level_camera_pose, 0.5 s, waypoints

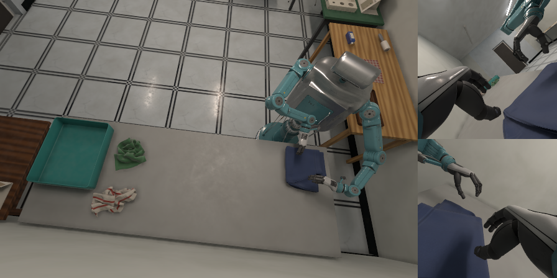R 713 1262 456, 5 92 -38, -42 -33 -85, 49, tips 15 15 124, 22 79 125, 4 79 125. L 754 1249 248, -64 74 22, 70 67 -25, 49, tips 15 -15 124, 21 -79 125, 4 -79 125. Base. Camera 2195, 6 92 38, 100 -6 0
R678815364505592462458467415049t500500500i500500500m500500500 L689812312436574522570567475049t500500500i500500500m500500500 B500500500

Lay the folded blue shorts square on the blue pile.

R678815364505593462457468416049 L689812312436574522570567475050 B410517628
